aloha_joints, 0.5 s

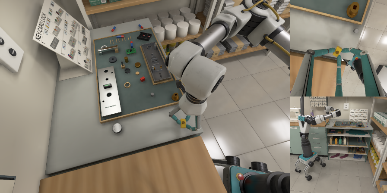R joints 122 44 -97 105 -75 93 50, 518 -125 902, 0 0 -100, -99 -17 0, 21, tips 0 -19 199, 13 9 199, -13 9 198. Torso joints 186. Base. Camera 585 121 1466, 18 -50 -84, -97 -24 -7
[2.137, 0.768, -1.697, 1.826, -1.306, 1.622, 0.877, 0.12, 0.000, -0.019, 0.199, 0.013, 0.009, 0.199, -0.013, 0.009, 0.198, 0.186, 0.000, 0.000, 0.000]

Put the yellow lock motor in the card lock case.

[2.175, 0.787, -1.679, 1.783, -1.282, 1.676, 0.877, 0.04, 0.000, -0.011, 0.196, 0.012, 0.002, 0.198, -0.013, 0.002, 0.198, 0.187, 0.000, 0.000, 0.000]
